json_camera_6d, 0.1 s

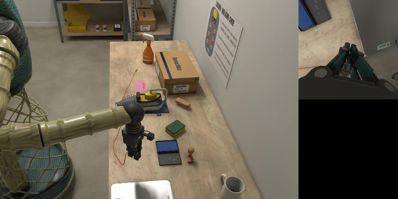R -63 233 1130, -1 79 61, -52 52 -68, 4. Base. Camera 1032, 4 -77 -63
{"arm": {"position": [-0.063, 0.233, 1.130], "rotation": [0.853, 0.326, -0.407, -0.522, 0.518, -0.678], "gripper": 0.004}, "base": [0.000, 0.000, 0.000]}

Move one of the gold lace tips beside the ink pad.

{"arm": {"position": [-0.020, 0.263, 1.160], "rotation": [0.945, 0.202, -0.259, -0.328, 0.587, -0.740], "gripper": 0.000}, "base": [0.000, 0.000, 0.000]}
